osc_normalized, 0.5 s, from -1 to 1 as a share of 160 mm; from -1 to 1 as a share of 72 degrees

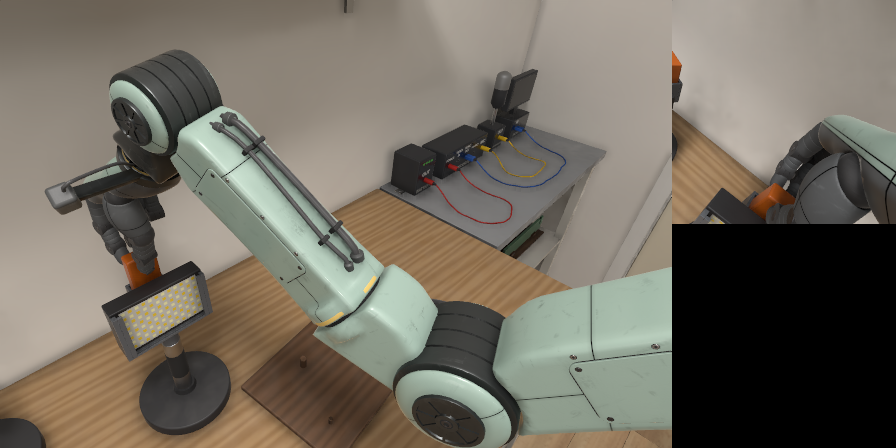R 776 99 281, 1 1 -100, 99 -11 1, 14, tips 19 39 149, 30 73 150, 6 71 150, -14 51 67. Base. Camera 336 297 641, 45 -67 -59, -82 -58 3

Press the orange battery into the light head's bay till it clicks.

[0.002, 0.001, -0.113, 0.000, 0.000, 0.000, 1.00, 0.009, 0.006, -0.004, 0.000, 0.000, 0.000, 0.004, 0.010, 0.011, 0.000, 0.000, 0.000, 0.000, 0.000, 0.000]
